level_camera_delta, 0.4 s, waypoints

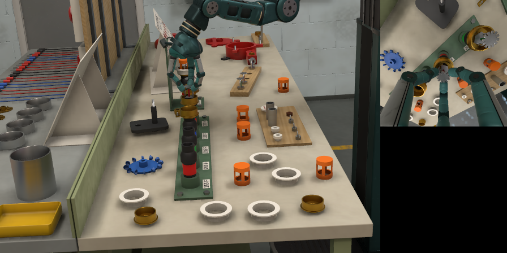R -37 496 1662, 0 100 0, 95 0 30, 23, tips 0 -20 152, 17 10 152, -17 10 152. Base. Camera 668, -2 35 94, 100 7 0

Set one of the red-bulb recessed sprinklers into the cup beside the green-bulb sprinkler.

R500500501500597500485t500505498i495497498m505497498 B500500500
